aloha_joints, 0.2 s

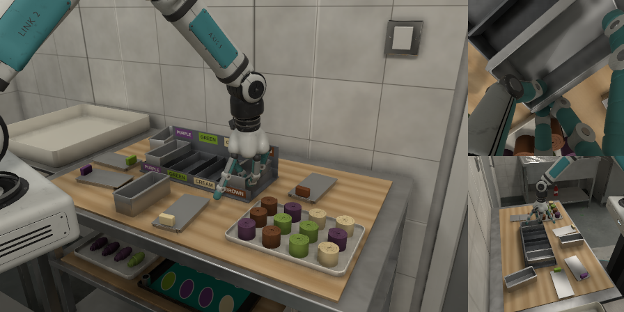R joints 7 36 102 7 36 66, 616 -50 58, 10 5 -99, 21 -98 -3, 0, tips 0 -12 146, 89 -29 145, 3 2 148, -7 2 145, -100 -33 140. Torso joints 714. Base. Camera -31 -641 492, 65 65 -39, 70 -71 -2
[0.130, 0.635, 1.783, 0.117, 0.634, 1.144, 0.00, 0.000, -0.012, 0.146, 0.089, -0.029, 0.145, 0.003, 0.002, 0.148, -0.007, 0.002, 0.145, -0.100, -0.033, 0.140, 0.714, 0.000, 0.000, 0.000]

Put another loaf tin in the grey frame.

[0.130, 0.639, 1.782, 0.120, 0.633, 1.143, 0.00, 0.000, -0.011, 0.145, 0.089, -0.029, 0.145, 0.004, 0.004, 0.147, -0.007, 0.003, 0.144, -0.099, -0.032, 0.141, 0.713, 0.000, 0.000, 0.001]
